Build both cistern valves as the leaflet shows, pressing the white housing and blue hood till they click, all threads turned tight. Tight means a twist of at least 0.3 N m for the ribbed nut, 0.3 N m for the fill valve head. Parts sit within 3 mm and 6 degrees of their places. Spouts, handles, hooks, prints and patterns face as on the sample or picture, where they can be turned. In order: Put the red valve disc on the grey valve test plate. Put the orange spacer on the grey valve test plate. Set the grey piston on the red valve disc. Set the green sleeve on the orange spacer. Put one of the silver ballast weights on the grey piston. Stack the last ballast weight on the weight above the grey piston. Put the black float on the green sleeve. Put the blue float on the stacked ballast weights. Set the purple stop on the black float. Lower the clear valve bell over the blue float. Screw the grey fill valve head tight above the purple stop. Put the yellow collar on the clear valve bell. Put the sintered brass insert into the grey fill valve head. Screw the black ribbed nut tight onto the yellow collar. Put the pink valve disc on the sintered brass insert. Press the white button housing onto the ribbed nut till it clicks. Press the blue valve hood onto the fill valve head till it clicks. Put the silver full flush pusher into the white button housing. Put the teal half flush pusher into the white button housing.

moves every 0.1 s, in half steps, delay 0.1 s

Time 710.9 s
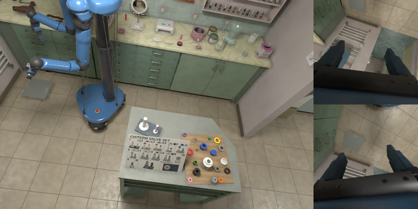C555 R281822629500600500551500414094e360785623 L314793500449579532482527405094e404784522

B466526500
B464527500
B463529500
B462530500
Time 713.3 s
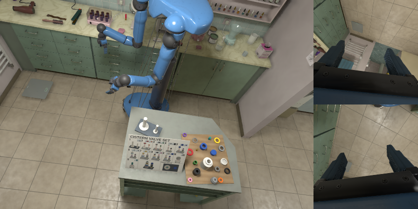C555 R430822611500600500551500414094e507785605 L462793482449579532482527405094e550784504

B454536500
B455535500
B455534500
B456534500
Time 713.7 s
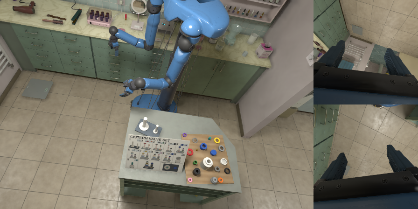C555 R455822607500600500551500414094e532785602 L488793479449579532482527405094e575784501

B458533500
B459532499
B460531499
B461530500
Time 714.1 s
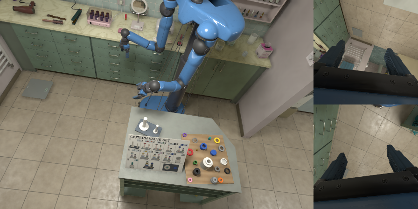C555 R479822605500600500550500414094e555785599 L511793476449579532482527405094e598784498

B462529500
B464528500
B465527500
B467526500
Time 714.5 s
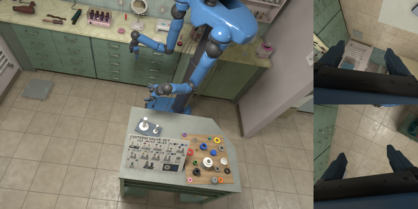C555 R499822602500600500550500414094e576785597 L531793473449579532482527405094e619784495

B468524500
B470523500
B472522500
B474521499
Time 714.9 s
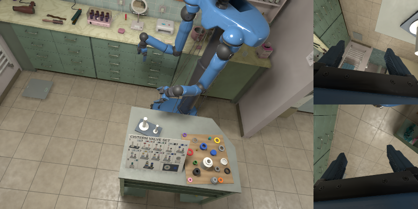C555 R516822600500600500550500414094e593785594 L548793471449579532482527405094e635784493

B475519499
B477518500
B479516500
B481515500
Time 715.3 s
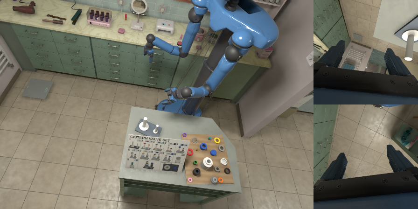C555 R529822598500600500550500414094e606785593 L561793469449579533482527405094e648784491

B483513500
B485512500
B487510500
B489508500
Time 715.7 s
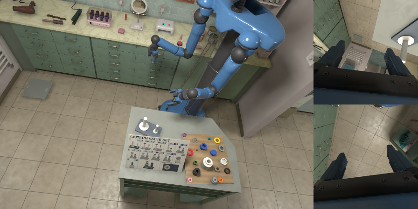C555 R537822597500600500550500414094e614785592 L569793468449579533482527405094e657784490

B492506500
B494505500
B496503500
B498502500
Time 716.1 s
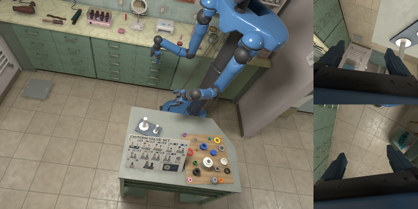C555 R541822597500600500550500414094e618785591 L573793468449579533482527405094e661784490

hold
hold
hold
hold
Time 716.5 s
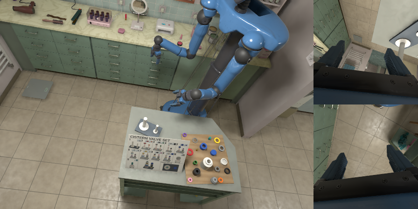C555 R541822597500600500550500414094e618785591 L573793468449579533482527405094e661784490

hold
L505500494496502499472
L510502482491504498500
L516502466484506499500
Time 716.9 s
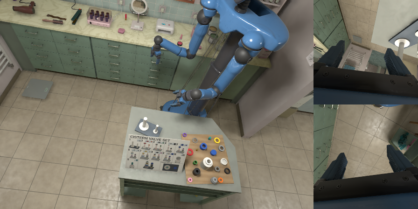C555 R541822597500600500550500414094e618785591 L574794466450581531480524405094e661784489

L523504456477508501500
L528506447472510499500
L532506443467512495500
L532506440467514492500
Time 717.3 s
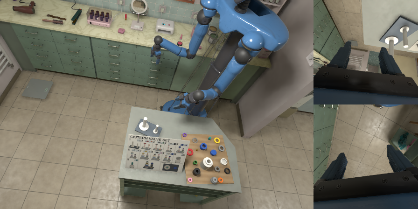C555 R541822597500600500550500414094e618785591 L581795453453587515472502404066e661784489

L532506440468514491500
L532504440468514488500
L532504440469516486500
L532504440471516485500
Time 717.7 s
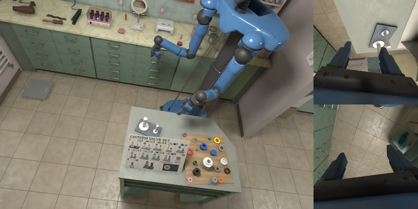C555 R541822597500600500550500414094e618785591 L588796440463593499460483410066e660784487

L532504440472514483500
L531502442473514482500
L531502442472516480500
L531504442473516479500
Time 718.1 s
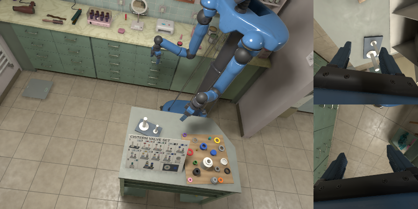C555 R541822597500600500550500414094e618785591 L594797428473595485448473419066e658783484

L531504442476516479500
L531502444477516477500
L531502444479514476500
L531502442480514474500
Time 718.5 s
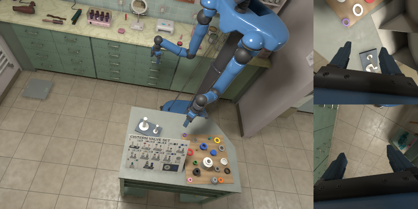C555 R541822597500600500550500414094e618785591 L601797415487595471434470431066e657782482

L531502442481516473500
L528504447487514472500
L524502452493512472500
L520502462496510478500
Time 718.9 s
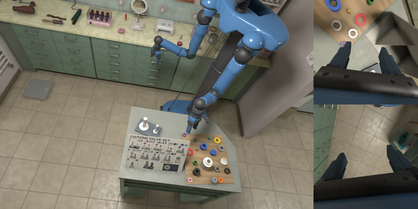C555 R541822597500600500550500414094e618785591 L607798403504593463421480442066e653781477

L514502472495508485500
L509500484495504490500
L504498493
L503500497
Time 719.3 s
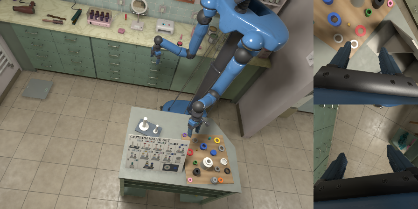C555 R541822597500600500550500414094e618785591 L609798399510591460418485445066e652780476

hold
L500500500
hold
R500500500
R500506500e500506500 L500506500e501508501
R500518500e500520500 L500518500e501520501
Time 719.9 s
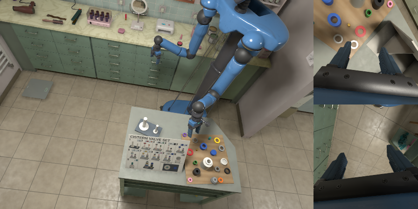C555 R541822597500600500550500414094e618786591 L609799399510591460418485445066e652781476

R500532500e500532500 L501532501e501534501
R500542500e500540500 L500542500e503540503
R500550500e503540500 L500550500e504542504
R500546500e503540500 L500546500e503542503
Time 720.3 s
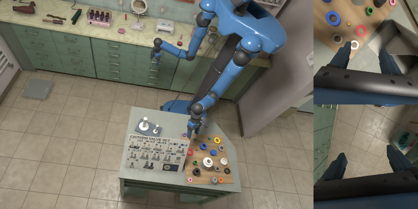C555 R541830597500600500550500414094e618794591 L610807399510591460418485445066e653789476

R500542500e501540499 L500542500e501542501
R500540500e500540500 L500540500e501542501
R501540501e500540500 L500540500e501540501
R500536500e500540500 L500536500e500540500
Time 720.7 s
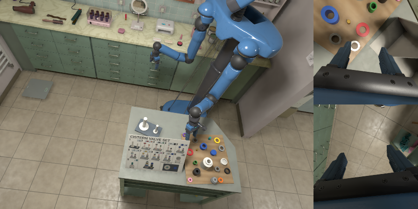C555 R541840597500600500550500414094e619803591 L610817399510591460418484445066e653798476

R500538500e500540500 L500538500e501540501
R500538500e500540500 L500538500e501540501
R500538500e500540500 L500538500e501540501
R500536500e500540500 L500536500e500540500
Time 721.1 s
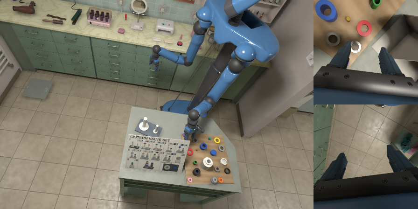C555 R541849597500600500550500414094e619811591 L609826399510591460418484445066e653807476

R500538500e500540500 L500538500e501540501
R500536500e500540500 L500536500e500540500
R500528500e497540500 L500528500e499540499
R500514500e497526500 L500514500e497526497
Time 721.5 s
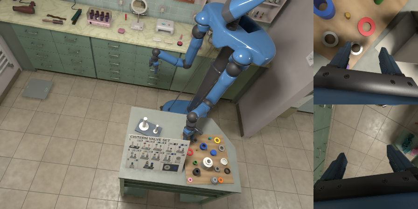C555 R541857597500600500550500414094e618820591 L609834399510591460418485445066e652815476

hold
hold
hold
hold
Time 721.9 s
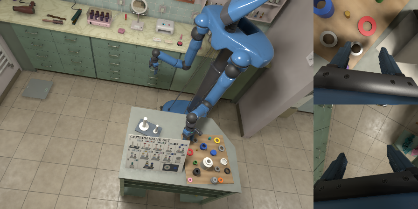C555 R541858597500600500550500414094e618821591 L609835399510591460418484445066e652816476

hold
L504500493497504497500
L509500484494506492500
L517502469491508486500
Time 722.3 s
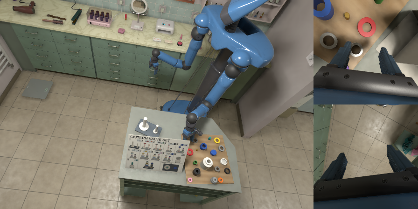C555 R541858597500600500550500414094e618821591 L611835396512589457415486448066e652816476

L522502458488512481500
L525504450486514477500
L525504450486514477500
L520504459488512481500
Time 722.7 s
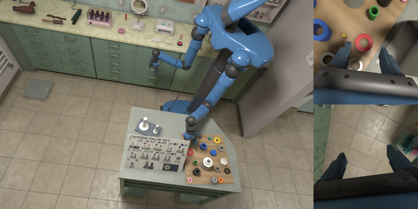C555 R541858596500600500550500414094e618821591 L616836386521582447409496458066e652816474

L515502471491508486500
L509500484494504492500
L504500493
L503500497499502499500
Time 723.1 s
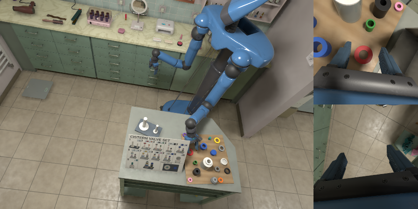C555 R541858597500600500550500414094e618821591 L618836382524579443408500461066e652816474

L501500499
hold
hold
L500510500
L500524500
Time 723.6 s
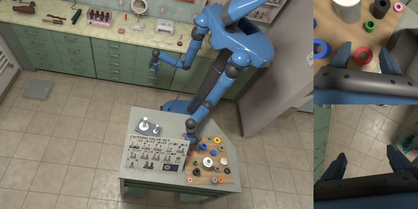C555 R541858597500600500550500414094e618821591 L618836382524578443408500462066e653816474

L500540500501498501500
L500548500
L500540500
L500526500
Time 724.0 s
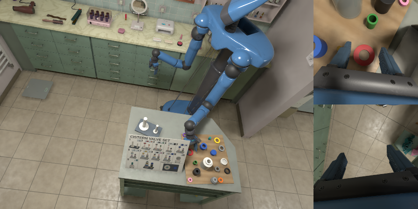C555 R541858597500600500550500414094e618821591 L618846382524579444408500461066e654816475

L499512501
hold
hold
L500500500500500500460
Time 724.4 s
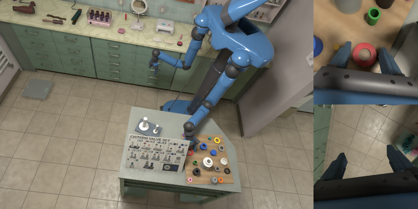C555 R541858597500600500550500414094e618821591 L618848382524579443408500461066e654817476

L501500499500500500460
L501500499500500500460
L500500500500500500460
L501500501500500500490
L501500501500500500490
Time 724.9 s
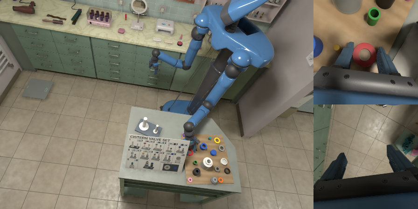C555 R541858597500600500550500414094e618821591 L618848382524579443408500461055e654817476

L500498500500500500490
L500486500
L496472502
L487452512500502500500
L473434524500504500500
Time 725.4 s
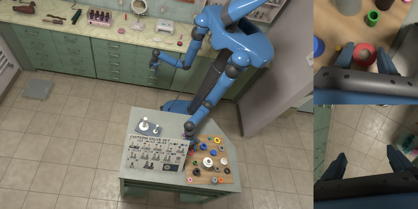C555 R541858596500600500550500414094e618821591 L617843383524579443408500461055e653816475

L455432538500506500500
L438440552501506499500
L428454559503508500500
L426462562501508501500
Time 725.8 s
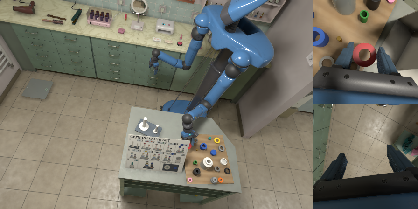C555 R541858597500600500550500414094e618821591 L606830392521579443406500465055e647815476

L423466563500510500500
L420466560500510500500
L418468556501510501500
L415470553501510501500
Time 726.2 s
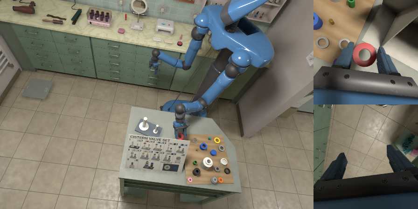C555 R541858597500600500550500414094e618821591 L586821407516579441404500473055e638812478

L414468549500510500500
L412468545500510500500
L407468541501510501500
L407468538501510501500
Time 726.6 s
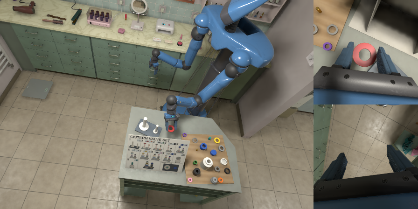C555 R541858597500600500550500414094e618821591 L569815416512579440402500480055e625805479

L406468534500510500500
L404468530500510500500
L402468528499510501500
L402472525499510501500
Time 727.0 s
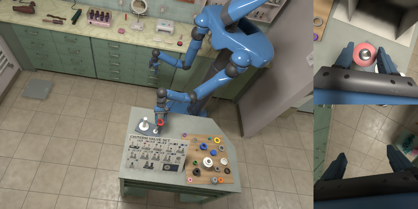C555 R541858597500600500550500414094e618821591 L545807424508579439401500488055e610794480

L408480522499510501500
L418490520500508500500
L439508515501506501500
L464520508500504503500
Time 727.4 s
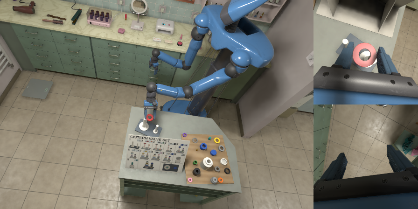C555 R541858597500600500550500414094e618821591 L527805429505579439400500493055e599782482

L485518502
L497510500500502500500
hold
hold
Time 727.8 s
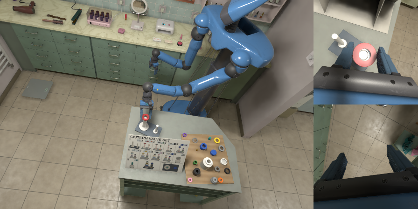C555 R541858597500600500550500414094e618821591 L525808429503579439400500495055e599781482

hold
L501510499
L503518500
L503522500
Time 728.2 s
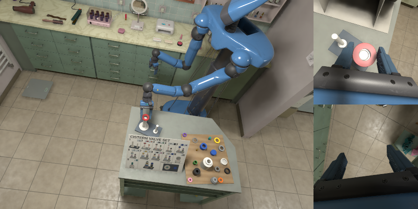C555 R541858597500600500550500414094e618821591 L525810429503579439400500495055e599782482

L500522500
L500532500
L500546500
L500560500
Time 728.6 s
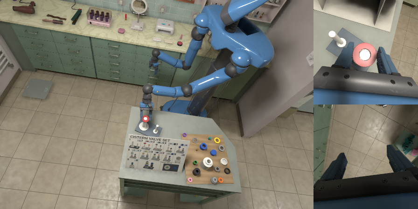C555 R541858597500600500550500414094e618821591 L525818429504579439400500494055e600783482

L500570500
L501572501
L501570501
L500566500
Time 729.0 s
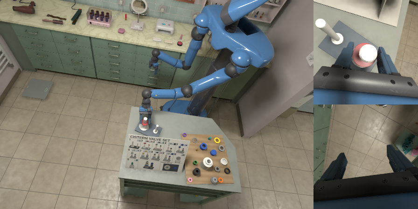C555 R541858597500600500550500414094e618821591 L525832429504579439400500494055e601785482

L500558500
L500540500
L500524500499500501511
L500510500
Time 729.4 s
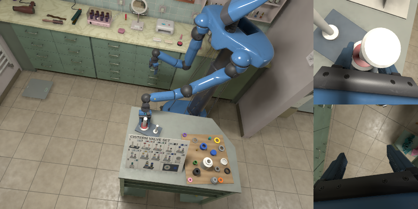C555 R541858597500600500550500414094e618821591 L525843429503579438400500494055e600783482

hold
hold
hold
hold
L500488500
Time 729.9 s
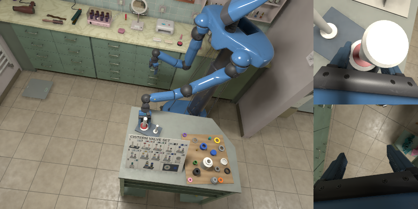C555 R541858597500600500550500414094e618821591 L525843429503578438400500494066e600783482

L500470500
L500440500
L501416499
L501398499500500503500
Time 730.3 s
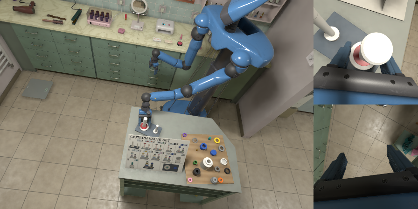C555 R541858596500600500550500414094e618821591 L525834429503579438400500495066e602785483

L503394500
L514396496497500503500
L529406491499498504480
L563440484502492507500
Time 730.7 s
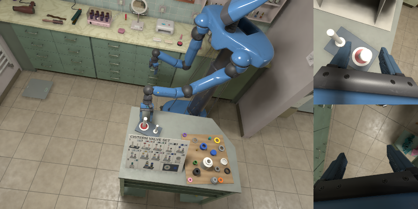C555 R541858597500600500550500414094e618821591 L528809428500578438400496494066e603786482

L592472478502488510500
L607496473499486510500
L610506472499484510500
L609510471500484508500
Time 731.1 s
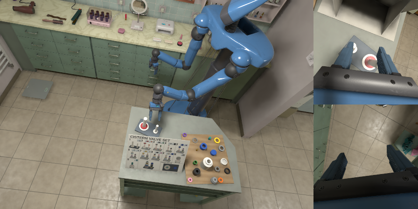C555 R541858596500600500550500414094e618821591 L550806423500579439402488485046e616800480

L607512470500484508500
L606512468499484507500
L608510465499484507500
L608510463499482507500
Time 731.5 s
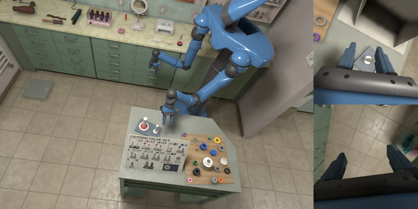C555 R541858597500600500550500414094e618821591 L570808417501579439405482476046e631809479

L605510460499482504500
L604510456500482500500
L602510452500480500500
L599510449501480499500
